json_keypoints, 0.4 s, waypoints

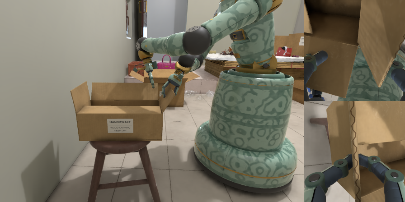R 423 181 422, 47 40 -79, 85 5 53, 0, tips 0 -3 95, 0 5 96. L 478 110 447, -24 20 -95, 7 -97 -23, 51, tips 0 31 96, 0 -31 97. Camera 460 829 613, 3 -95 -31, -100 -4 2
{"right": {"points": [367.4, 133.2, 516.7, 415.0, 180.8, 416.8, 431.9, 181.9, 427.4], "thumb": [0.0, -2.9, 95.1], "index": [0.0, 5.2, 95.6]}, "left": {"points": [506.6, 85.7, 561.1, 480.8, 75.8, 439.1, 476.0, 144.7, 455.1], "thumb": [0.0, 30.9, 96.1], "index": [0.0, -30.8, 97.1]}}

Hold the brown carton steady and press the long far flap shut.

{"right": {"points": [367.5, 133.1, 516.7, 415.2, 180.7, 416.9, 432.1, 181.8, 427.4], "thumb": [0.0, 12.9, 84.0], "index": [0.0, -19.2, 78.0]}, "left": {"points": [502.2, 144.6, 565.0, 476.6, 128.5, 443.8, 471.8, 197.3, 455.8], "thumb": [0.0, 29.9, 97.1], "index": [0.0, -30.0, 96.7]}}
